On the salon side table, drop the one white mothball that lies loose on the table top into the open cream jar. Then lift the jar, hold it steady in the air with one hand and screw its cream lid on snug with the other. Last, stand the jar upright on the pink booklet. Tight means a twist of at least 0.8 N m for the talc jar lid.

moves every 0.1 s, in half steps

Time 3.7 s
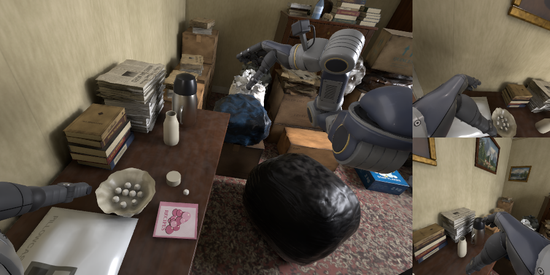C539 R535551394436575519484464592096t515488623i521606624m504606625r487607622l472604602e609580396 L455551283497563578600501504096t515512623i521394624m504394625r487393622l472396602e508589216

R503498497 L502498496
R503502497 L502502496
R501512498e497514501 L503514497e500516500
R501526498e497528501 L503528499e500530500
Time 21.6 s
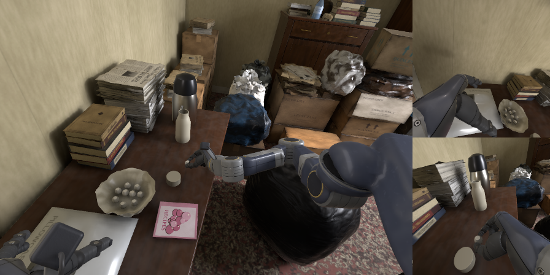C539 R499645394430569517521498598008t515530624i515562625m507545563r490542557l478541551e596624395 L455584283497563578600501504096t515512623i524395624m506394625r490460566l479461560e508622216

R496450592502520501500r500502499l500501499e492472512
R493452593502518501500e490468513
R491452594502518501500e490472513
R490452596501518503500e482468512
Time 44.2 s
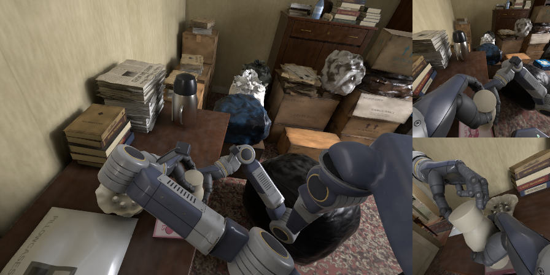C539 R502635338471542414405499531055t515512624i520581625m505585625r487588621l472586609e590666341 L501613342557582502504500400051t516487624i524420625m507421625r490457556l478458551e535600285

L503502499499524502500
L503502499499514502500
L503502497
hold
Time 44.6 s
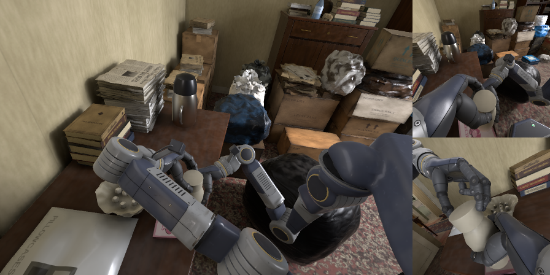C539 R502635338472542414405499531055t515512624i520581625m505585625r487587621l472586609e590666341 L501613342556583496492500400051t516487624i524420625m507421625r490457556l478458551e530595282

hold
L503502497498500499500t501472494i499515498m499514497
Lt500495500i500503500m500503500
Lt500501500i500499500m500499500
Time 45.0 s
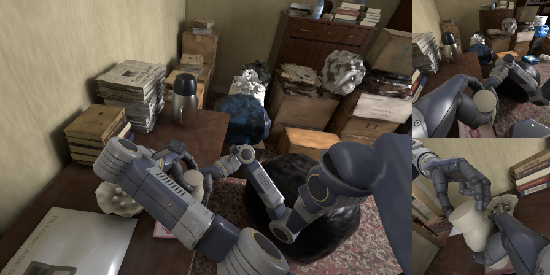C539 R502635338472542414405499531055t515512624i520581625m505585625r487588621l472586609e590666341 L501613342557582496492500400052t516488624i524420625m507421625r490457556l478458551e530595282

Lt500502500i499497500m501498500
Lt500503500i499496500m500497500
Lt500507499i500494500m500494500r500501501l500501501
Lt500510500i500490500m500488500r500501502l500500503
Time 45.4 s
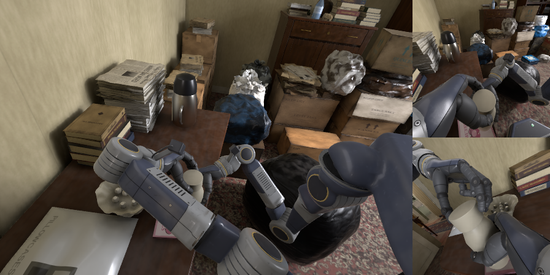C539 R502635338472542414405499531055t515513624i520581625m505585625r487587621l472586609e590666342 L501613342557582495492500400061t516492624i523415626m507417625r490457556l478458551e530595282

Lt500506500i500494500m500490500r500502506l500501504
Li500498500m499497500r500501504l501502506
Lt500499500r500501506
L503498497500496504500r500501505l500500502
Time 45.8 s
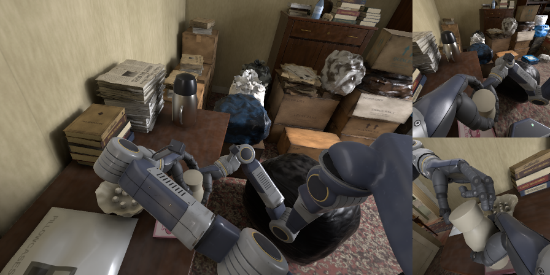C539 R502635338472542414405499531055t515513624i520581625m505585625r487587621l472586609e589666342 L501613342557582495492500400074t515498624i524410626m506409625r490459562l478460557e530595282

L506496496501488518500t500499500m500501500l500500502
L509494495500480529500
L511492494500478530500t500499500
Ri500478497m499486497r502493500l500498500 L510494493500480530500e551532523
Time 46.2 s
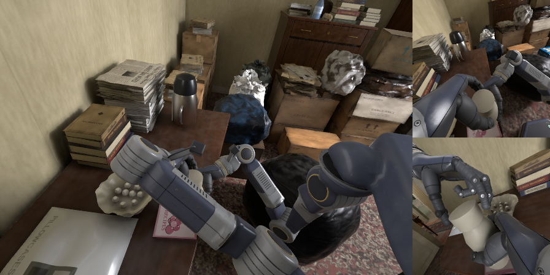C539 R502635338472542414405499531055t515513624i520581625m505585625r487587621l472586609e589666342 L502613342541591502505500400072t515497624i524410626m506410625r490460566l478460559e540603288

L509496495497480531500
L508496497495478531500
L507498499495478531500
Rl501497500 L507498499495480531500
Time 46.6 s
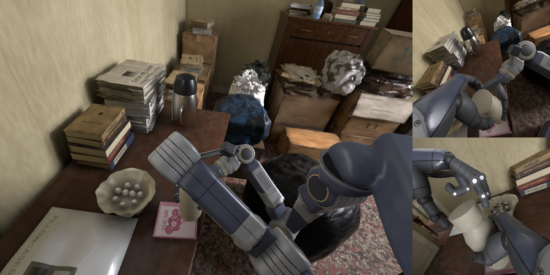C539 R502635338472542414405499531055t516512624i520581625m504585625r488587621l472586609e589666342 L502612342521598504520500402072t515497624i524410626m506410625r490460566l478460559e550610291

L509498500491478531500
L507498499491466525500
Rl501496501 L505500498494436513500
L503500497497410503500
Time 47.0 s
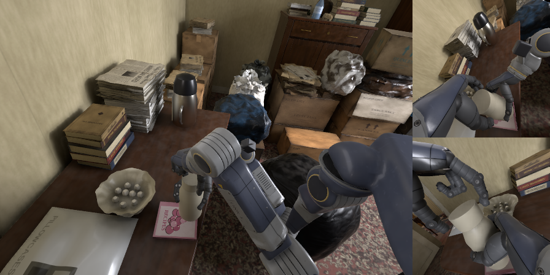C539 R502635338472542414405499531055t516512624i520581625m504585625r488587621l472585609e589666342 L503612342501600501543500410072t515497624i524410626m506410625r490460566l478460559e558617291

L503498499500400500500e538504508
L501498498500398500500
L503498499500398500500
L501500498500398500500
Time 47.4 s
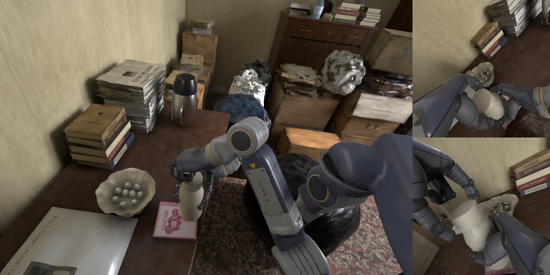C539 R502635338472542414405499531055t516512624i520581625m504585625r488587621l472585609e589666342 L503612342501600501597500474072t515497624i524410626m506410625r490460566l478460559e564616293

L501498498500398500500
L501498498499406502500
Rt501544486r500494500l501498500 L502498496499424502500
L502498496500448500500
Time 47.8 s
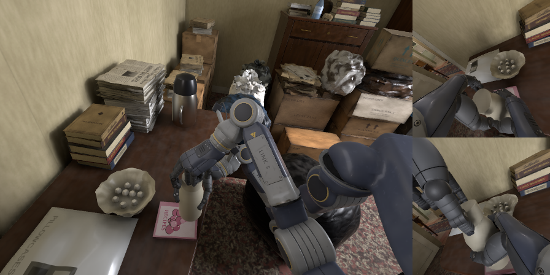C539 R502635339472542414405499531055t516512624i520581625m504585625r488587621l472585609e589666342 L503612342499600500591501542072t515497624i524410626m506410625r490460566l478460559e562603296

L502498496500476500500
L502498496500494500500
Rl501496501
hold
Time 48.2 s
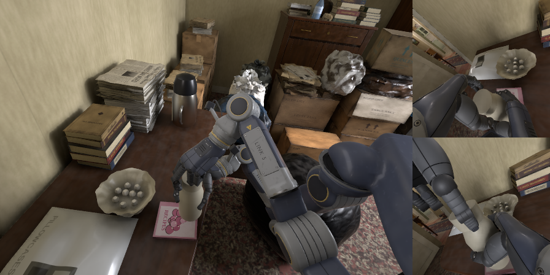C539 R502635338472542414405499531055t516512624i520581625m503585625r488587622l472585609e589666342 L503612342499600500586501551072t515497624i524410626m506410625r490460566l478460559e560599296

hold
hold
Rt501544487m501486497l501498500 L503500499
hold
L503500497
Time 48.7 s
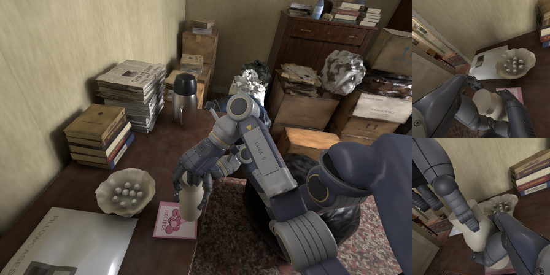C539 R502635338472542414405499531055t515512624i520581625m504585625r488587622l472585609e589666342 L503613342499600500586501551072t515497624i524410626m506410625r490460566l478460559e560599296

hold
Rl501496501
Lt500497500i500502500m500502500
Lt500494500i500504500m500505500
Rl501497500 Li500504500m500505500
Lt499495500i500504500m500505500
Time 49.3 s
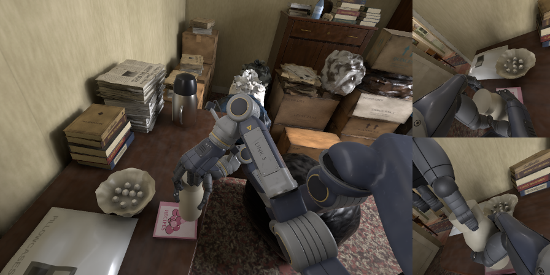C539 R502635338472542414405499531055t515512624i520581625m504585625r488587622l472585609e589666342 L503613342499600500586501551065t516493624i524413626m506413625r490460566l478460559e560599296

Lt499495500i500504500m500505500
Lt500495500i500505500m500505500
Rl501496501 Lt500496500i500505500m500505500
Lt500501500i500505500m500500499
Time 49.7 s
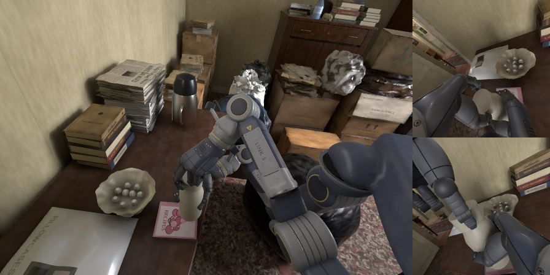C539 R502635338472542414405499531055t515512624i520581625m504585625r488587622l472585609e589666342 L503613342499600500586501551055t515488624i524418626m506418626r490460566l478460559e560599296

Lt501487499i500505500m500506499
Lt502470494i499513498m500514496r500500497l501500498
Lt504455486i498520496m500521494
L502498496500518500500i498521496r500500497l501499497
L502498496500540500500t504456485i498523495m499523493r500500497
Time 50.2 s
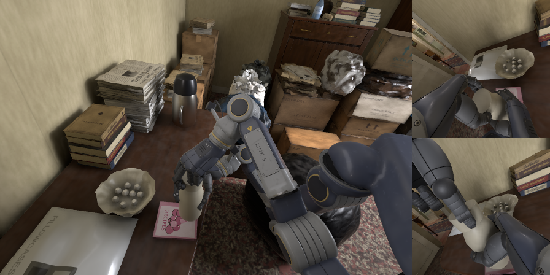C539 R502635339472542414405499531055t515512624i520581625m504585625r488587622l472585609e589666342 L503613342500600500589500546051t516485624i524419625m506419625r490460563l479460557e561601296

L501498498502564501500r500500497l500500498e522558495
L503498499502584501500r500500497l500500498
Rl502497500 L503498497500594500500
L502500496500596500500r500499497l500499498
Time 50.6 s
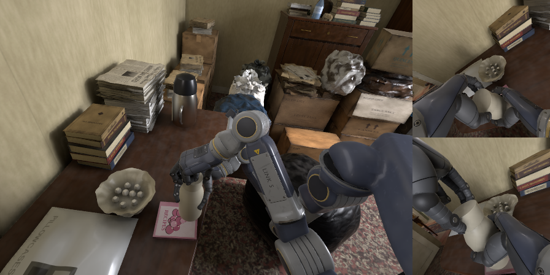C539 R502635339472542414405499531055t515512624i520581625m504585625r488587622l472585609e589666342 L503613342500600501600500498051t516485624i524419625m505420625r490460560l479460555e565614294

L502500496500596500500
L502498496499596502500
L502498496499596502500t503457485i497524495r499499498l500499498
L503498499500596500500e468484499
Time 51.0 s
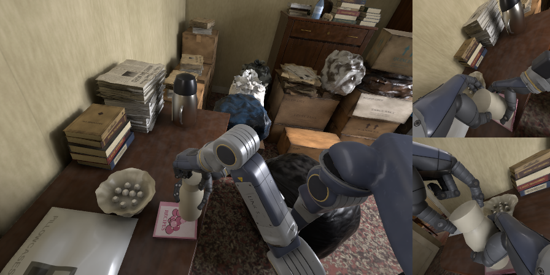C539 R502635338472542414405499531055t515512624i521581625m504585625r488587622l472585609e589666342 L503613342500600500567500426051t516485624i524419625m505420625r490459557l478459553e560618291

L503498499501596498500
L503498497500596500500r500498499
L502498496500596500500
L503500497501596498500t498457485m502522494
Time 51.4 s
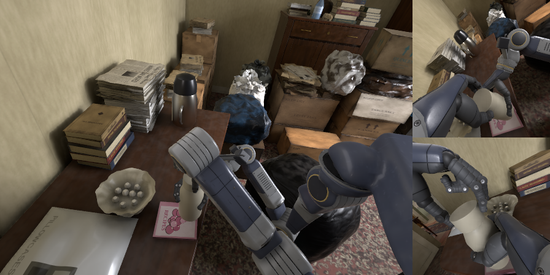C539 R502635338471542414405499531053t515513624i521580625m504583625r488587622l473586608e590666341 L502613342500600500501500400050t523485624i522419625m504421625r490457556l478458551e550612290

Ri500480498m500488498l501495501 L506498496501584498500
L507498494500566500500t488457485e465456491
L507500494500542500500t484457485m502519495
Ri500482497r500494499 L507500494498520499500t482457485
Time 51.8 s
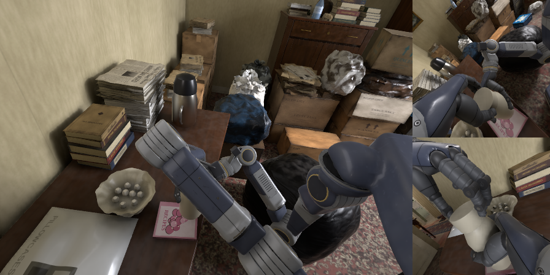C539 R502635338469542415406498533050t516514624i521578625m504581624r488585622l473586609e590667340 L502613342500600502457502410049t529484624i520418625m504423624r490457556l478458551e542604288

Lt481457484i502526495
hold
Lt486461487i502523496m503517495
Ri500484498r500494500 Lt495485498i501509500m502507499
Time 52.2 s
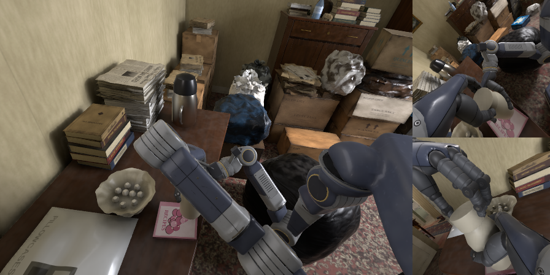C539 R502635338468543415406498534050t517514624i521577624m504581624r488585621l473586609e590667340 L502613342500600502456502410049t528484624i521418625m503422625r490457556l478458551e542604288

Lt501500500i499500500m499500500
Lt500502500i499498500m500498500
Lt498503500i499497500m500497500
L504500495t499504500i500497500m501497500
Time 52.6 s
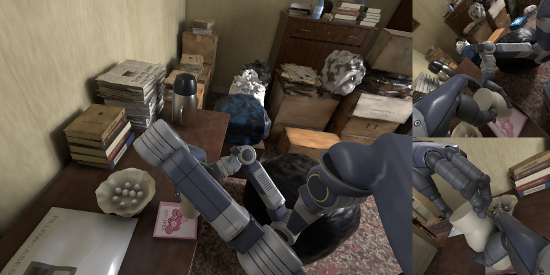C539 R502635338470543414405499532049t515515623i521578624m504581624r488585621l473587608e590666341 L502613342500600502454502411054t529486624i520415625m502419625r490457556l478458551e541603288

Lt494513500i502490500m502490500r500502504l501502502
Lt491516500i503487500m502482500r500501504l500501503
Lt490512500i503489500m503482499r500502507l501502505
Lt492505500i502496500m502494500l500501504
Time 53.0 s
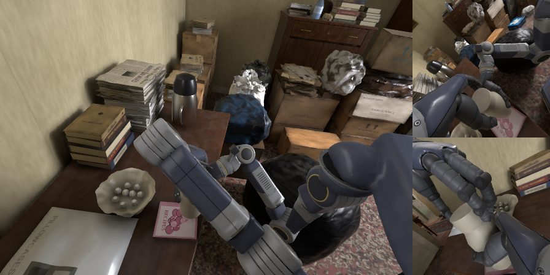C539 R502635339472542414405499531049t515515623i521578624m504581624r488585621l473587608e589666342 L503613342500600500453501412083t521501624i522402625m505403625r490459560l478460554e541603288

Lt495500500i501503500m502503500r500500504
Lt497499500r500500502l500500502
Lt498499500i501503500r500500502
Lm500501500l500500502
Lr500500502
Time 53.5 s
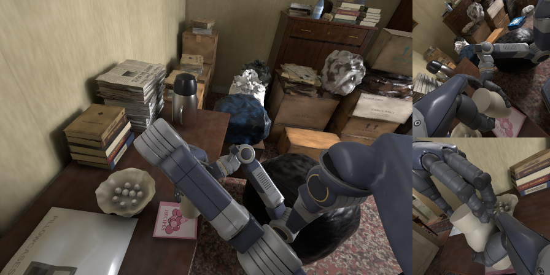C539 R502635338472542414405499531049t515515623i521578624m504581624r488585621l473587608e589666342 L503613342500600500453500412080t515501624i524405625m507406625r490459565l478460559e541603288

L502496496r500501501
hold
Rt502541488l500495501 Ll501501501
L503496499
L499478497499496497500
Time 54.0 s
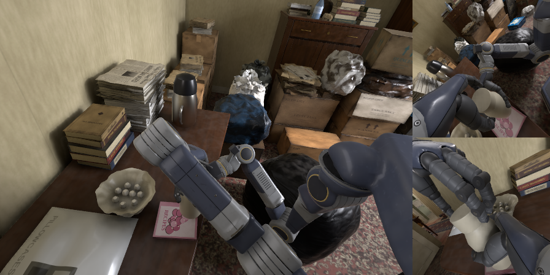C539 R502635338472542414405499531049t515515623i521578624m504581624r488585621l472587609e589666342 L503612342500600500453500412080t515501624i524406625m506406625r490460566l479461560e541602288

L494454493496490494500
L482444486495482487500
L470444478493476482500
L460456471492472479500
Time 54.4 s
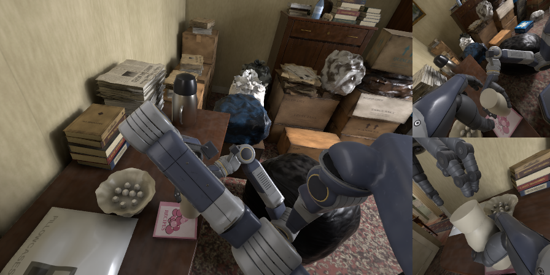C539 R502635338472542414405499531049t515515623i521578624m504581624r488585621l472587609e589666342 L499602339510599497465500406080t515501624i524406625m506406625r490460566l479461560e536592286

R501500498 L456470465493470477500
R489514500500498500500 L456480461495470478500
R474530499497498501500 L456484456496470479500
R466532493 L457486454499470478500
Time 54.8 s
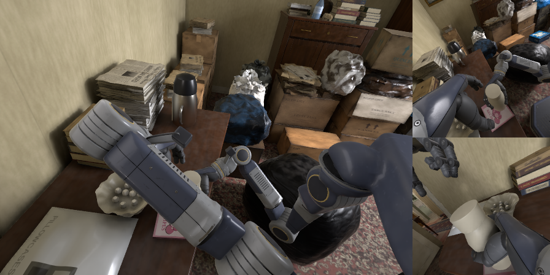C539 R499638339473541413405500530049t515515623i521578624m504581624r488585621l472587609e589666341 L489597331528596496487500401080t515501624i524406625m506406625r490460566l479461560e527586279

R461526489497500501500 L458484451499470478500
R474522490 L461484450500470476500
R490520493 L464482449502470477500
R499520497500500500500 L470482449504472477500
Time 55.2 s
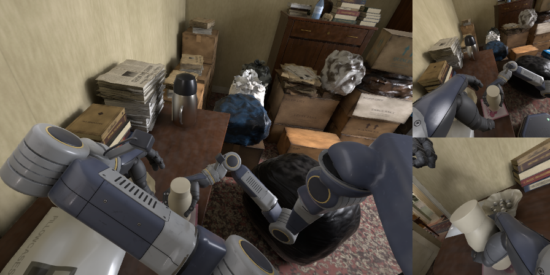C539 R493644337473540412404500529049t515515623i521578624m504581624r488585621l472587609e589666340 L481594323544590504508500400080t515501624i524406625m506406625r490460566l479461560e521585272

R501522498 L476482452503472479500
R503514499 L481486463504476482500
L491490476504482486500
L497494488501490492500
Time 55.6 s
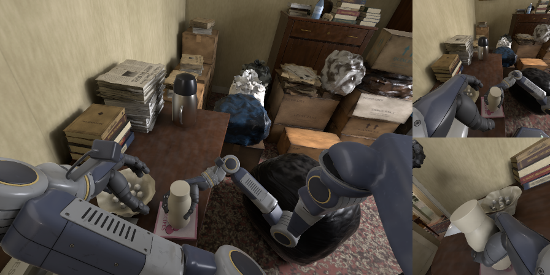C539 R492647337473539412404500529049t515515623i521578624m504581624r488585621l472587609e589667339 L476590314555582517529500404080t515501624i524406625m506406625r490460566l479461560e519587270

hold
hold
hold
R502500496t501525495i500489499m500494499r500496500l499497501
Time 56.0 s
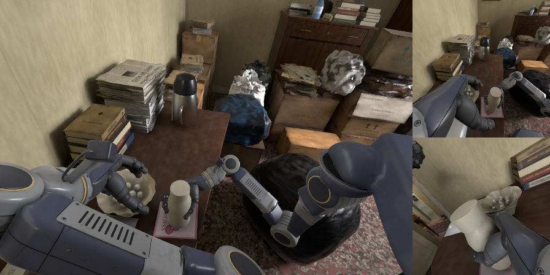C539 R493647337473539412404500529049t515515623i521578624m504581624r488585621l473587609e589667339 L476589314556581518530500405080t515501624i524406625m506406625r490460566l479461560e518587270

Rt500504500i500498500m500499500r500499500l500499500
Rt500499500i500501500m500501500r500501500l500501500
Rt500498500i500502500m500503500r500503500l501501500
Rt499498500i500503500m500504500r500504500l500504500
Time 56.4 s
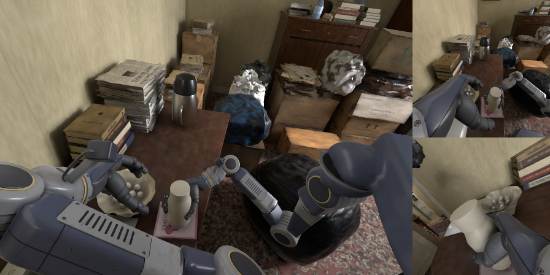C539 R492648337473540412404500529055t516512623i521581624m504583625r488587621l473588608e589667339 L476589314556581517530500405080t515501624i524406625m506406625r490460566l479461560e518587270

Rt499494500i500506500m500506500r500506500
Rt499484500i500515500m500514500r500513500l500508498
Rt500480500i500520500m500517500r500516500l499511495
Rt500486501i500513501m500511501r500510500l499509496
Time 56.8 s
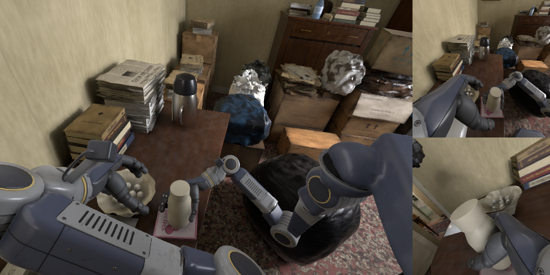C539 R493648337473540412404500529083t515498624i521596625m504597625r488600622l473596607e589667339 L476589314556581517530500405080t515501624i524406625m506406625r490460566l479461560e518587270

Ri500506500m500505500r500502500
Rl500502499
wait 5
R503496499
hold
